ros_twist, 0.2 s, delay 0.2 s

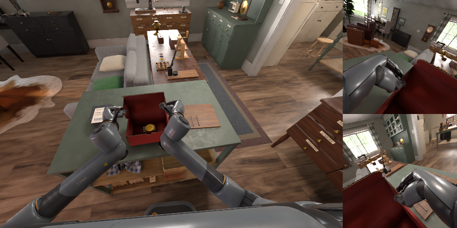R 569 -13 181, 62 55 -57, 66 -75 0, 2, tips 19 37 124, 24 58 125, 6 54 125, -13 52 120. L 547 202 188, 71 -42 -57, -51 -86 -1, 2, tips 19 -39 124, 25 -60 127, 6 -55 124, -13 -55 120. Base. Head -4 50. Camera 127 -5 649, 64 -4 -77, -7 -100 0

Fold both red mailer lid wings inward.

right_twist: {linear: {x: -0.006, y: -0.067, z: 0.005}, angular: {x: -0.01, y: -0.06, z: 0.72}}
right_gripper: {position: 0.008}
right_thumb: {thumb_x: 0.001, thumb_y: -0.009, thumb_z: 0.001}
right_index: {index_x: 0.000, index_y: 0.005, index_z: 0.001}
right_middle: {middle_x: 0.000, middle_y: 0.012, middle_z: 0.000}
right_ring: {ring_x: 0.000, ring_y: 0.006, ring_z: 0.000}
left_twist: {linear: {x: -0.020, y: 0.070, z: -0.001}, angular: {x: 0.01, y: -0.04, z: -0.71}}
left_gripper: {position: 0.009}
left_thumb: {thumb_x: -0.001, thumb_y: 0.014, thumb_z: -0.003}
left_index: {index_x: 0.001, index_y: -0.013, index_z: -0.004}
left_middle: {middle_x: 0.000, middle_y: -0.013, middle_z: 0.000}
left_ring: {ring_x: 0.000, ring_y: -0.012, ring_z: 0.000}
cmd_vel: {linear: {x: 0.000, y: 0.000}, angular: {z: 0.00}}
head: {pan: 0.00, tilt: 0.00}
